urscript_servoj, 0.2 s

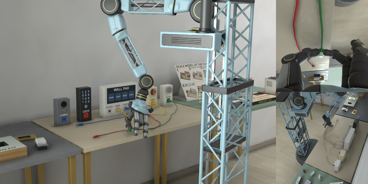R joints -21 82 4 129 -21 -45 -120, 349 238 23, 7 37 -93, -93 35 7, 9, tips 0 -19 157, 30 99 175, 0 13 160, -30 98 175. Torso joints 781. Base. Camera -912 1798 638, 60 -77 -20, -79 -62 1
servoj([-0.3712, 1.4336, 0.0660, 2.2474, -0.3734, -0.7852, -2.0943])
rq_move(240)
set_thumb([0.000, -0.019, 0.157])
set_index([0.030, 0.099, 0.175])
set_middle([0.000, 0.013, 0.160])
set_ring([-0.030, 0.098, 0.175])
set_torso([0.781])
set_base([0.000, 0.000, 0.0000])

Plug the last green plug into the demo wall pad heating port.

servoj([-0.3209, 1.3702, 0.0719, 2.3009, -0.3313, -0.7967, -2.0348])
rq_move(255)
set_thumb([0.000, -0.008, 0.152])
set_index([0.030, 0.093, 0.177])
set_middle([0.000, -0.006, 0.149])
set_ring([-0.030, 0.090, 0.178])
set_base([0.000, 0.000, 0.0005])
